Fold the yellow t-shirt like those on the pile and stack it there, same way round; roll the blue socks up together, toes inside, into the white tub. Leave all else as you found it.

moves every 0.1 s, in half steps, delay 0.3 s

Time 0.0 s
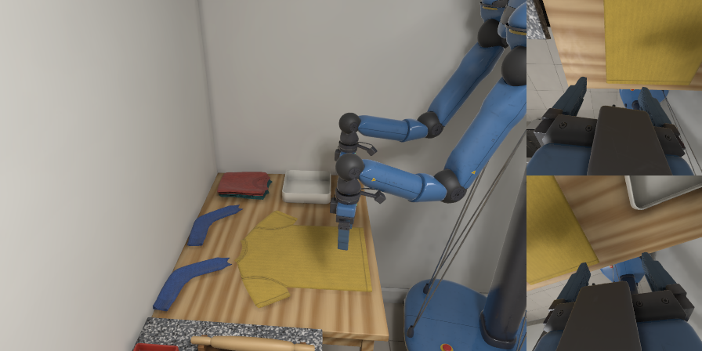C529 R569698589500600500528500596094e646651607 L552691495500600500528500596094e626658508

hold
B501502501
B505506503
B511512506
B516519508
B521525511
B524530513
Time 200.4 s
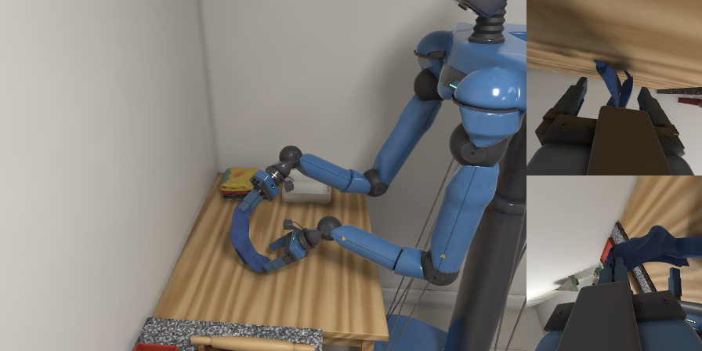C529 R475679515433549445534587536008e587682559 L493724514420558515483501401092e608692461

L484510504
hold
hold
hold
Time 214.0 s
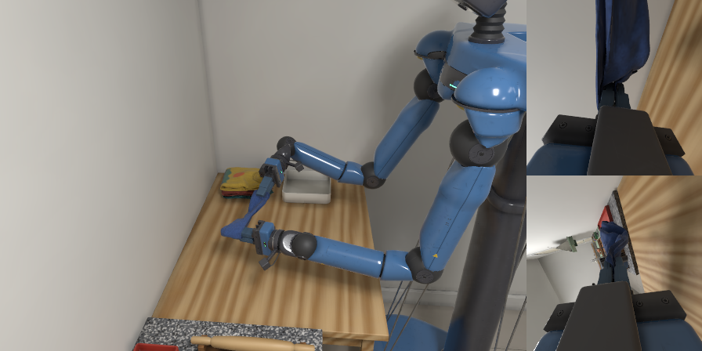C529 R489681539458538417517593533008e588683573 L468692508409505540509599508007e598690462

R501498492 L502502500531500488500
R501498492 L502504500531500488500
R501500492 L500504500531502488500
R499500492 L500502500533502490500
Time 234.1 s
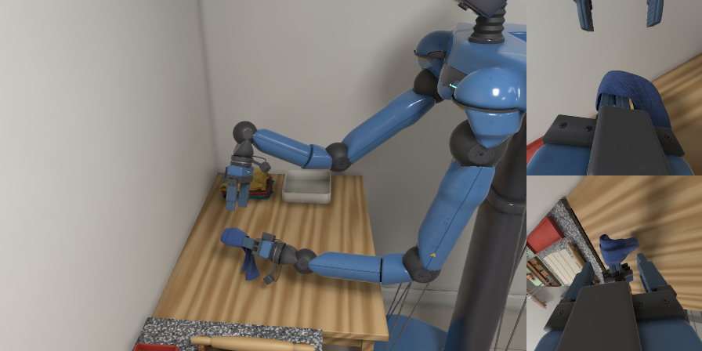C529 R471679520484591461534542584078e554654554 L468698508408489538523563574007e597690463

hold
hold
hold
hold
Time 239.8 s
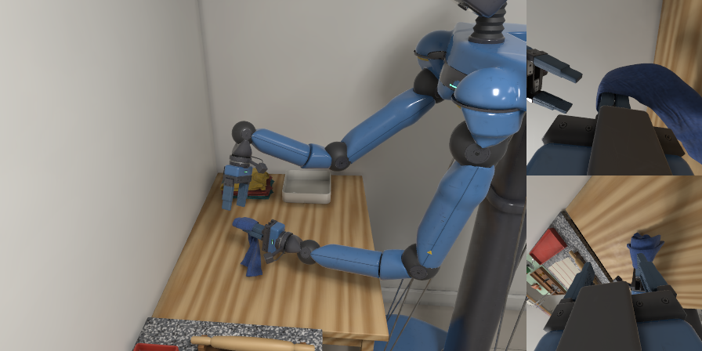C529 R469679522481592465543540581078e553654554 L476701528415491552484598490007e597690465

R503502508506510497500 L518510530472504517500
R505502507505512495500 L517510528472504517500
R505504507505512495500 L517510526472504517500
R505506507506512497500 L517510524472504517500
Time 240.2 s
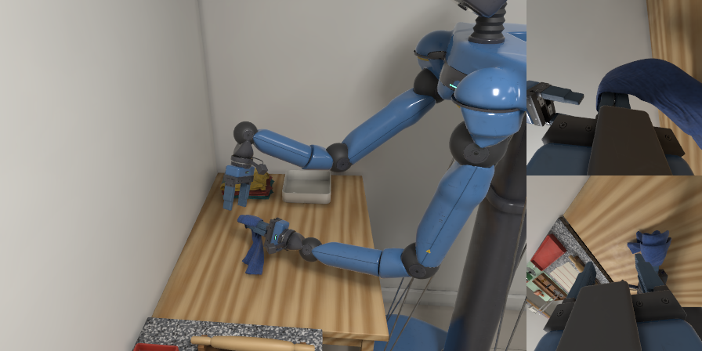C529 R469680523481593468549537579072e554655554 L479703535418493556471591469007e597690466

R507506509506514497496 L519512524472504517500
R507506511505514495500 L521514524470504520500
R507506511505512495495 L521514524468504522500
R507506511505512495500 L521514522470504522500
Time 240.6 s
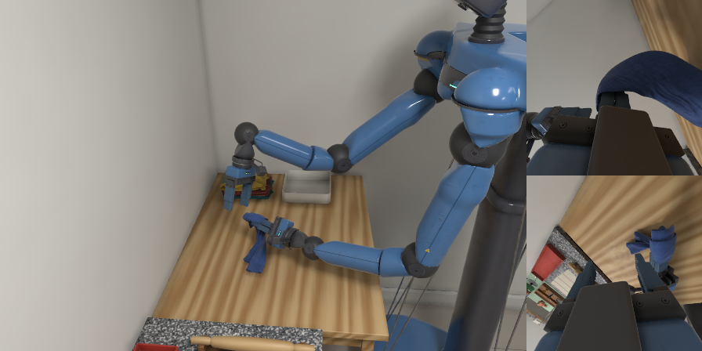C529 R470681525480595474557533575072e555655553 L483705541420494560458577452007e597690467

R507508511507514495500 L523514521470504520500
R507508509505512495500 L523514521472504519500
R509506509505510495497 L522512518476506519500
R507506511505510495500 L524512515480506516500
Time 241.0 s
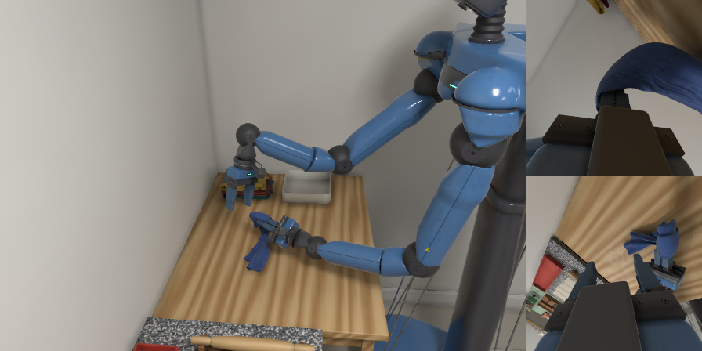C529 R472683527482596480566527570067e555656552 L488709546423496563446556437007e598690467

R507508509504510496500 L526512515483504512500
R509510507504510496500 L526512513485504510500
R509510509504510496500 L527512511487506510500
R507510509504508498500 L529512511491506509500
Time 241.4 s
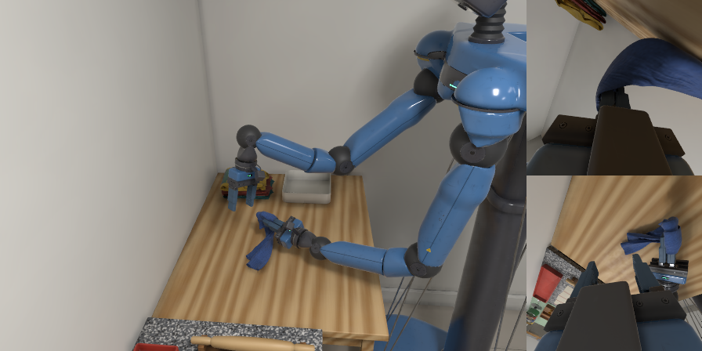C529 R473684530484598485572522566064e556657552 L493712550426497567437536431007e600690467

R507512509504508498497 L529512511493506507500
R509514507504508496500 L529512509493506507500
R509516507504508496500 L531510506493504505500
R509518509504508496500 L531508504494504503500
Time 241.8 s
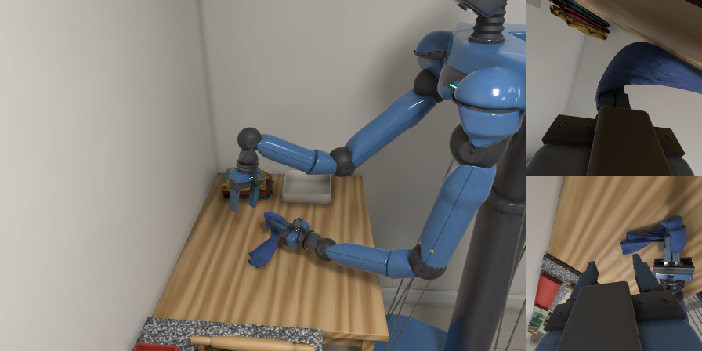C529 R475687532486598489577518561064e557658552 L499714552428498570432526431007e602691466

R511518509502508496495 L529506503498504502500
R511518509502506498500 L526504501500504502500
R509520509504506498500 L526504499500504502500
R509522509504508496500 L526502499500504500500
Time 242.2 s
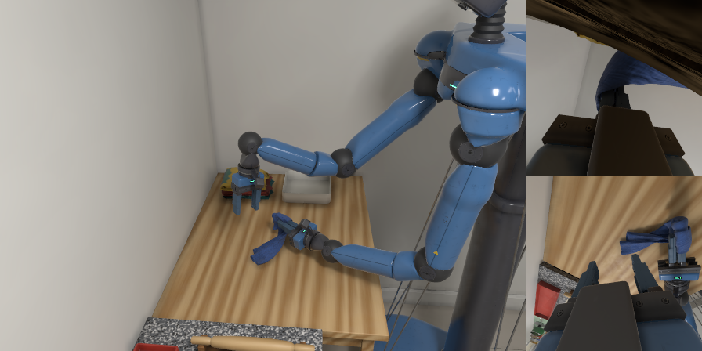C529 R477691533489599492582514556059e558659552 L506716554431499572429520432007e605691464

R511524509502506496500 L526502499500504500500
R511524509502506498500 L526502497500504500500
R511522509502506498497 L526500499500504500500
R511524509502506496500 L526502499
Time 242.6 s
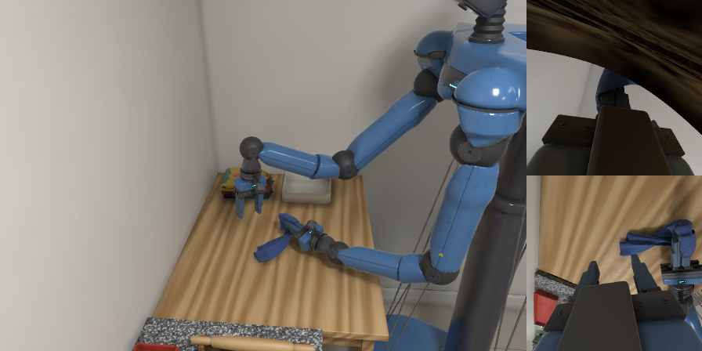C529 R479695535491599495585510552059e559661552 L512717553433499574427520435007e609692462

R511524509502506496500 L522502497500502500500
R507514505 L512498499
hold
hold
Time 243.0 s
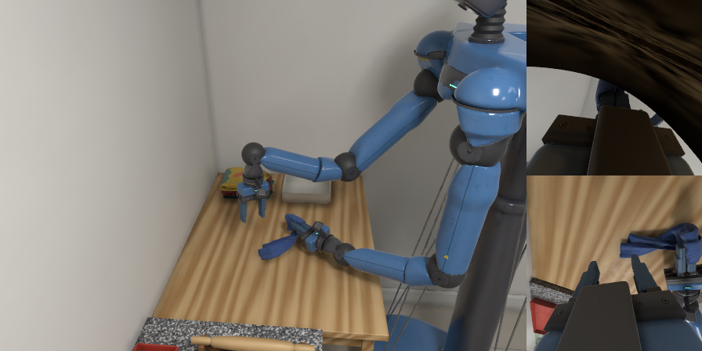C529 R482701537493600496587508548056e561663553 L517718553435499576426520436007e612692459

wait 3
R502500500500490500500 L502500500
R502500500500480500497
R504500502500472500500
R504502502500466498500
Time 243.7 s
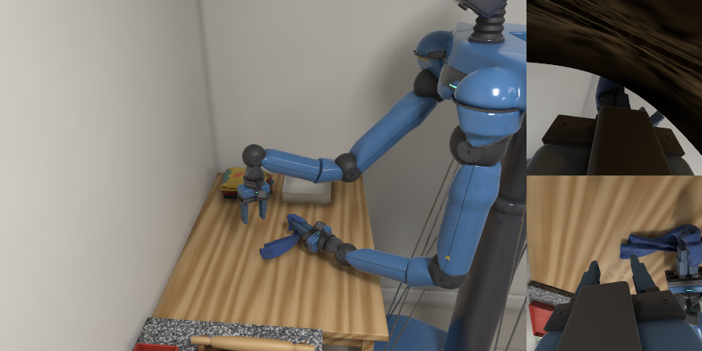C529 R482702538494600497588507547056e562664553 L518718553435499576425520437007e613692458

R504502500502464498500
R504502500502466500500
R504504500500466500500
R506504501500464500500
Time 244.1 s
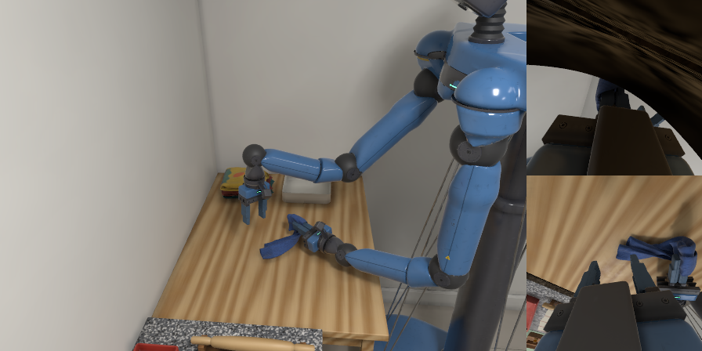C529 R483703538495600496576507564056e562664554 L518718553435499576425520437007e613692458

R506504501500464500500
R506506501502466500497
R506506499502466500500
R506506499500466500500
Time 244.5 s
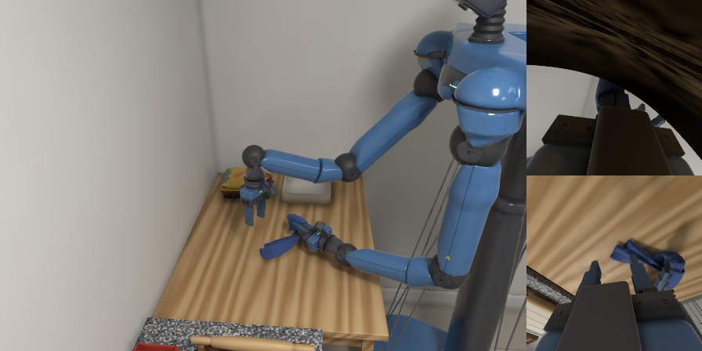C529 R484703538497600495556506583053e562664554 L518718553435499576425520437007e613692458

R506506499500466500500
R506508501502464500497
R506508501502464500500
R506506501500466500500
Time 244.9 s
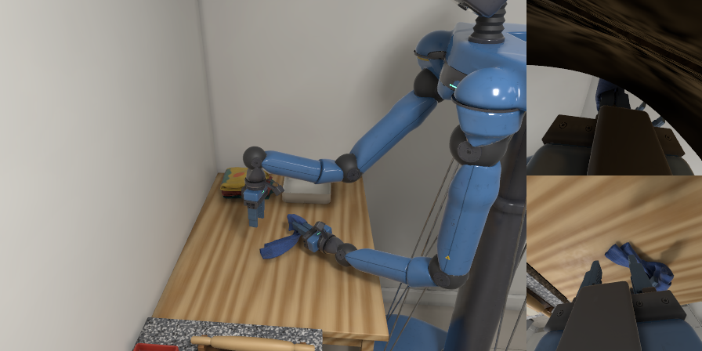C529 R485705538498600495532506595050e563665554 L518718553435499576425520436007e613692458

R508506499500466500500
R508508499502464500500
R508510499502464500500
R508510501500466500497
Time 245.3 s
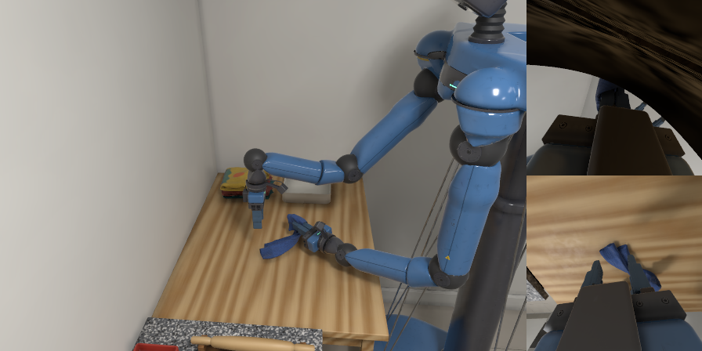C529 R487707538499600495505505600047e564666554 L518718553435499576425520436007e613692458

R508508501500466500500
R506508501502466500496
R506510499502466500500
R508510499500464500500
